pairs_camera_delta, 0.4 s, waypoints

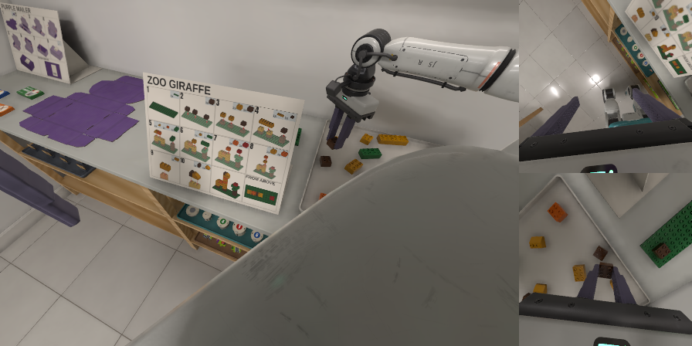R 238 -101 616, 1 63 78, -39 -71 58, 30. L -277 79 198, 0 62 78, 80 -47 37, 128. Base. Head -37 52. Camera 499, 0 -62 -78

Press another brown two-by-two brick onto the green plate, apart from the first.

R: position x=-116 y=-72 z=+54 rotation rx=+0.7 ry=+13.9 rz=+17.8 grip=-10 | L: rotation rx=+0.0 ry=+0.1 rz=+0.0 | head pan=+0.1 tilt=+0.0
